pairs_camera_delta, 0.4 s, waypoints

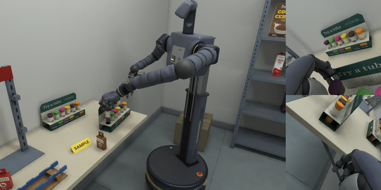R -107 5 1665, -4 92 39, -44 34 -83, 34, tips 15 13 124, 15 80 125, 7 43 75, -10 40 66, -21 39 59. L -210 77 1220, -24 85 46, 97 24 6, 26, tips 15 -23 124, 24 -65 125, 6 -65 125, -10 -43 56, -22 -42 51. Base. Camera 1502, 4 -92 -39

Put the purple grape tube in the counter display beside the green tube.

R: position x=+0 y=+0 z=+0 thumb thumb_x=+0 thumb_y=+0 thumb_z=+0 middle middle_x=+0 middle_y=+0 middle_z=-1 ring ring_x=+0 ring_y=+0 ring_z=+0 little little_x=+0 little_y=+0 little_z=+0 | L: position x=-1 y=+5 z=+1 rotation rx=-0.7 ry=+0.2 rz=+0.8 grip=-14 thumb thumb_x=+1 thumb_y=-12 thumb_z=-3 index index_x=-1 index_y=+6 index_z=-1 middle middle_x=+1 middle_y=+5 middle_z=-3 ring ring_x=+0 ring_y=+0 ring_z=+0 little little_x=+0 little_y=+0 little_z=+0 | base forward=+0 left=+0 turn_left=+0.0
